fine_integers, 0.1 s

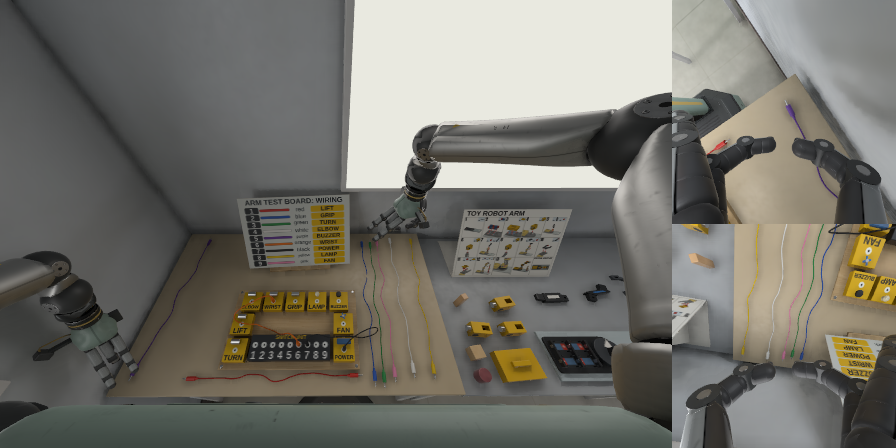R 596 -212 287, 0 0 -100, -25 97 0, 16, tips 0 -18 129, 23 103 129, 0 16 130, -23 103 129. L 270 621 136, -31 7 -95, 60 79 -13, 16, tips 0 18 129, 23 -100 132, 0 -16 131, -23 -100 132. Base. Head 0 49. Camera 132 2 843, 66 0 -75, 0 -100 0
59571,-21236,28728,-3977,31148,-18,1633,0,-1806,12906,2303,10307,12876,0,1596,13023,-2303,10308,12876,27039,62121,13583,-9281,-26658,483,1570,0,1752,12888,2303,-10001,13152,0,-1588,13082,-2303,-9999,13154,0,0,0,10,8509

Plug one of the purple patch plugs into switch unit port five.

59592,-21246,28719,-3977,31158,-13,1648,0,-1775,12894,2303,10315,12902,0,1608,13016,-2303,10315,12902,27214,63475,8060,-8912,-26252,-11,1609,0,1769,12955,2303,-10267,12888,0,-1579,13089,-2303,-10266,12889,5,4,1,36,8510
